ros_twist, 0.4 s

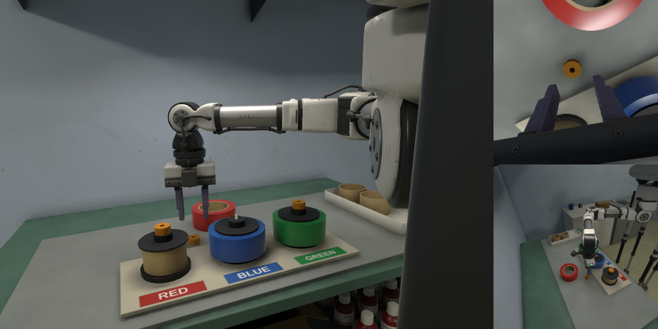R 761 72 883, 0 0 -100, -35 -94 0, 44. Base. Camera 87 255 1140, 88 -42 -21, -44 -90 -4

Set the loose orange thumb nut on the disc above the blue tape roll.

twist: {linear: {x: 0.014, y: 0.007, z: -0.043}, angular: {x: 0.00, y: 0.02, z: 0.34}}
gripper: {position: 0.044}
cmd_vel: {linear: {x: 0.000, y: 0.000}, angular: {z: 0.000}}
